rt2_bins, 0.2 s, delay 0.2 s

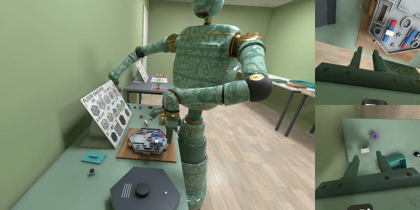R 349 -574 61, -1 0 -100, -89 46 1, 47. L 405 146 109, 0 0 -100, -60 -80 0, 29. Base. Camera 827 537 512, -60 -70 -38, -77 63 6

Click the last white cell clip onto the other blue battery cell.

0 128 128 128 128 128 128 147 127 133 131 128 128 128 187 128 128 128
